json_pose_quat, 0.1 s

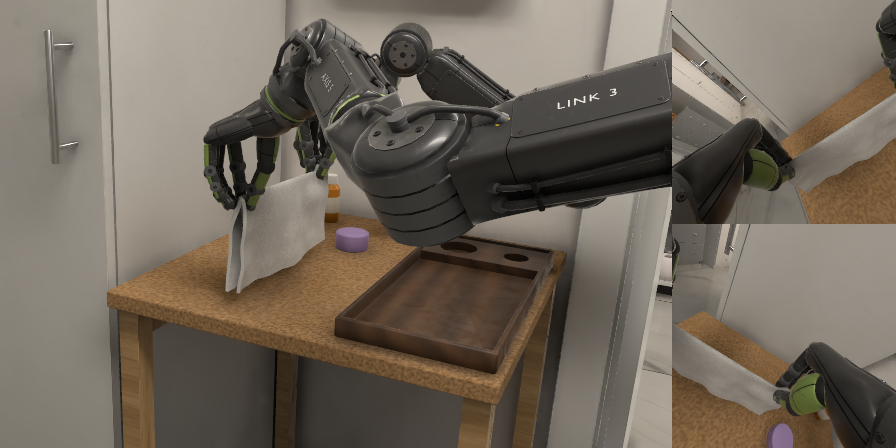R 651 -219 145, 11 5 -99, 99 -3 10, 1, tips 14 34 125, 17 50 125, 4 52 126, -12 47 122, -28 49 109. L 652 -16 146, 10 -6 -99, -99 5 -11, 1, tips 14 -34 125, 18 -50 125, 3 -51 126, -12 -47 122, -27 -49 109. Base. Camera 174 774 389, 38 -88 -29, -91 -42 5
{"right": {"position": [0.651, -0.219, 0.145], "rotation": [0.019, 0.714, 0.697, 0.055], "gripper": 0.001, "thumb": [0.014, 0.034, 0.125], "index": [0.017, 0.050, 0.125], "middle": [0.004, 0.052, 0.126], "ring": [-0.012, 0.047, 0.122], "little": [-0.028, 0.049, 0.109]}, "left": {"position": [0.652, -0.016, 0.146], "rotation": [0.018, -0.687, 0.724, -0.057], "gripper": 0.001, "thumb": [0.014, -0.034, 0.125], "index": [0.018, -0.050, 0.125], "middle": [0.003, -0.051, 0.126], "ring": [-0.012, -0.047, 0.122], "little": [-0.027, -0.049, 0.109]}, "base": [0.000, 0.000, 0.000]}

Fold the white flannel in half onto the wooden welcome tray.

{"right": {"position": [0.651, -0.220, 0.145], "rotation": [0.020, 0.714, 0.697, 0.055], "gripper": 0.000, "thumb": [0.018, 0.060, 0.115], "index": [0.019, 0.036, 0.119], "middle": [0.005, 0.045, 0.123], "ring": [-0.012, 0.048, 0.122]}, "left": {"position": [0.652, -0.015, 0.146], "rotation": [0.018, -0.686, 0.725, -0.057], "gripper": 0.000, "thumb": [0.017, -0.062, 0.115], "index": [0.020, -0.035, 0.119], "middle": [0.005, -0.044, 0.123]}}
